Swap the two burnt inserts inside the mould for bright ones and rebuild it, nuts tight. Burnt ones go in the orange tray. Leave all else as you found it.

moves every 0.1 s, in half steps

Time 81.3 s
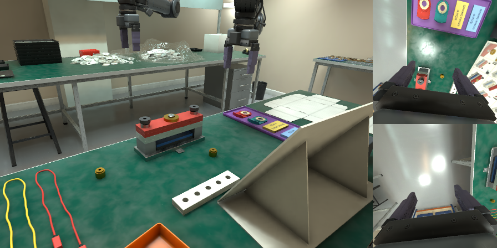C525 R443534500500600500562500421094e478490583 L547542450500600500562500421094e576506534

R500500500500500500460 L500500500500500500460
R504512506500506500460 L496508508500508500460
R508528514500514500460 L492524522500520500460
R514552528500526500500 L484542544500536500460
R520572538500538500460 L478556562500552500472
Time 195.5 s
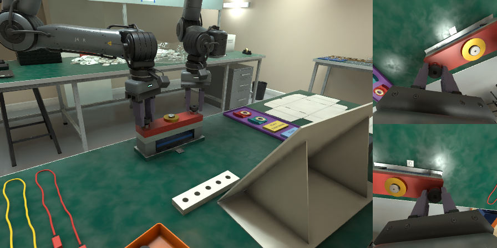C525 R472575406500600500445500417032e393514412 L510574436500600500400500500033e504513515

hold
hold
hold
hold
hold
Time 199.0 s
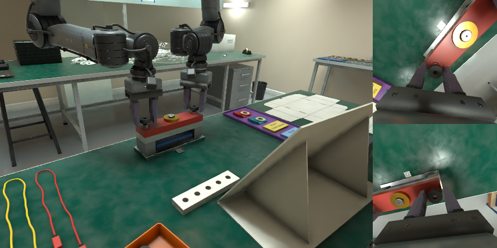C525 R473575406500600500423500436043e397514435 L510574435500600500404500529044e528514514

R498500502500392500500e502500504 L498502500500390500500e504500496
R500500502500392500500e502500502 L498502500502390500500e506502492
R500500500500416500500e504500504 L500500500500416500500
R500500500500460500500 L502498500500460500500
L500500500
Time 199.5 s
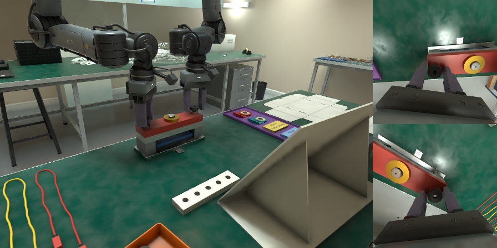C525 R472575406500600500483500402043e398514435 L510574436500600500408500460044e529514512

hold
R500500498500500500460 L500500500500502500460
R500500500500500500460 L500500500500502500460
R500500500500500500460 L500500500500500500460
hold
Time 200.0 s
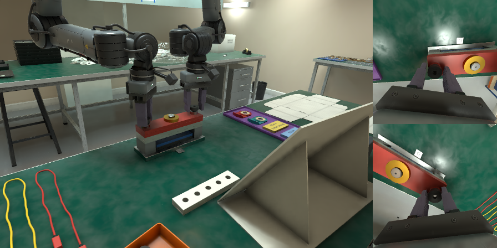C525 R472575406500600500483500402032e398514435 L510574435500600500408500461035e529514512

R500500500500500500466 L500500500500500500460
L500500500500500500490
R500500500500526500500 L500500500500526500490
R500500500500570500500 L500500500500570500490
R500500500500598500500 L500500500500598500500
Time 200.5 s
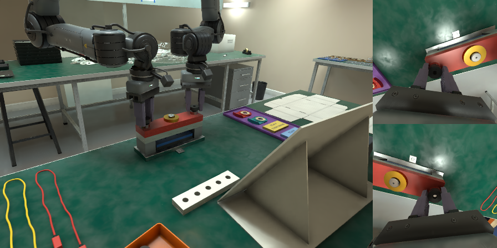C525 R472575406500600500450500413032e396514435 L510574435500600500400500494033e528514514

R500500500500606500500 L500500500500608500500
R500500500500608500500 L500500500500608500500
R500500500500608500500 L500500500500608500500
R500500500500610500500 L500500500498608500500
R500500500500608500500 L500500500498608500500
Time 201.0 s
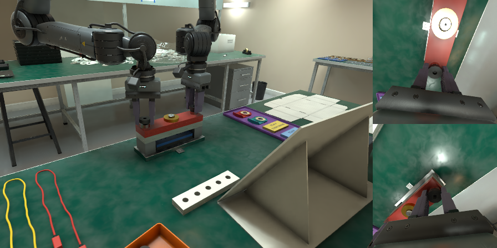C525 R472575406500600500400500499032e390512432 L510574436500600500444500583033e524512520

R500500500500608500500 L500500500500608500500
R500500500500608500500 L500500500500608500500
R500500500500608500500 L500500500500608500500
R500500500500608500500 L500500500500608500500
R500500500500608500500 L500500500500608500500
